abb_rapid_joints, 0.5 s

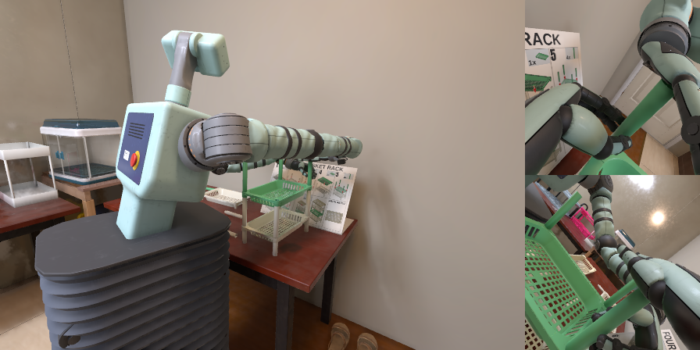R joints 100 22 -80 13 -72 134 24, 603 -48 876, -25 40 -88, -47 74 48, 25, tips 47 87 62, 22 120 82, 4 129 86. L joints 70 16 -20 57 113 -76 45, 629 -61 857, -51 -80 -32, -86 48 19, 12, tips 13 -22 104, 21 -46 106, 6 -48 105. Torso joints 134. Base. Camera -188 -716 1109, 63 74 -24, 77 -64 2
T_ROB_R: MoveAbsJ [99.7,21.6,-79.9,12.6,-72.4,134.4,24.2], vmax, fine, tool0;
T_ROB_R: g_MoveTo 24.6;
T_ROB_R: Set_thumb [46.9,87.3,62.4];
T_ROB_R: Set_index [22.2,120.3,81.7];
T_ROB_R: Set_middle [3.9,128.8,85.9];
T_ROB_L: MoveAbsJ [70.2,16.3,-20.1,56.7,112.6,-76.5,44.9], vmax, fine, tool0;
T_ROB_L: g_MoveTo 12.2;
T_ROB_L: Set_thumb [13.2,-22.2,104.2];
T_ROB_L: Set_index [20.6,-46.0,105.8];
T_ROB_L: Set_middle [6.4,-48.1,104.7];
Set_torso [134.1];
Set_base [0.0,0.0,0.0];

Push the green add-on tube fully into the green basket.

T_ROB_R: MoveAbsJ [99.0,20.7,-79.4,11.2,-73.3,134.8,23.2], vmax, fine, tool0;
T_ROB_R: g_MoveTo 24.9;
T_ROB_R: Set_thumb [47.0,86.8,62.8];
T_ROB_R: Set_index [22.2,120.3,81.8];
T_ROB_R: Set_middle [3.7,129.6,85.2];
T_ROB_L: MoveAbsJ [70.8,15.8,-19.8,54.7,112.7,-76.6,43.6], vmax, fine, tool0;
T_ROB_L: g_MoveTo 0.0;
T_ROB_L: Set_thumb [14.2,-37.0,100.2];
T_ROB_L: Set_index [18.2,-37.0,102.1];
T_ROB_L: Set_middle [5.6,-42.6,102.3];
Set_base [0.0,-0.1,0.0];
